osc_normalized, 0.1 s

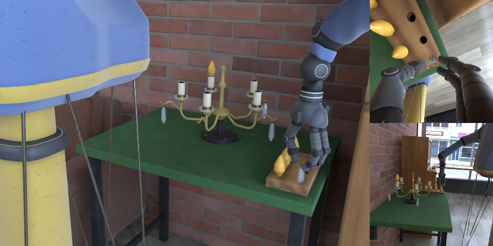R 459 -495 93, -1 0 -100, -44 -90 0, 28, tips 0 -26 176, 15 25 178, -15 24 178. Base. Camera -544 -728 520, 80 51 -32, 54 -84 2

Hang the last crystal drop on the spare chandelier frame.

[0.000, -0.003, -0.052, 0.000, 0.000, 0.000, 0.76, 0.000, 0.008, 0.000, 0.000, -0.008, 0.000, 0.000, -0.008, 0.000, 0.000, 0.000, 0.000]
